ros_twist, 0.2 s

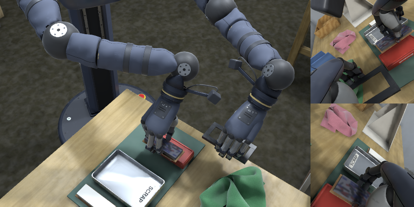R 621 12 73, -1 1 -100, 51 -86 -1, 31, tips 15 23 124, 24 68 125, 6 68 125, -10 40 62, -21 39 56. L 690 170 88, -9 -5 -99, -46 89 0, 57, tips 15 -8 124, 21 -80 126, 4 -80 126, -13 -80 122, -27 -76 109. Base. Camera 1122 -214 867, -61 25 -75, 38 93 0

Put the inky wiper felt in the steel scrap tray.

right_twist: {linear: {x: 0.071, y: -0.213, z: 0.004}, angular: {x: 0.00, y: 0.00, z: 0.00}}
right_gripper: {position: 0.016}
right_thumb: {thumb_x: 0.000, thumb_y: 0.000, thumb_z: 0.000}
right_index: {index_x: 0.000, index_y: 0.000, index_z: 0.000}
right_middle: {middle_x: 0.000, middle_y: 0.000, middle_z: 0.000}
right_ring: {ring_x: 0.000, ring_y: 0.000, ring_z: 0.000}
right_little: {little_x: 0.000, little_y: 0.000, little_z: 0.000}
left_twist: {linear: {x: 0.000, y: 0.000, z: 0.000}, angular: {x: 0.00, y: 0.00, z: 0.00}}
left_gripper: {position: 0.041}
left_thumb: {thumb_x: 0.000, thumb_y: 0.000, thumb_z: 0.000}
left_index: {index_x: 0.000, index_y: 0.000, index_z: 0.000}
left_middle: {middle_x: 0.000, middle_y: 0.000, middle_z: 0.000}
left_ring: {ring_x: 0.000, ring_y: 0.000, ring_z: 0.000}
left_little: {little_x: 0.000, little_y: 0.000, little_z: 0.000}
cmd_vel: {linear: {x: 0.000, y: 0.000}, angular: {z: 0.00}}
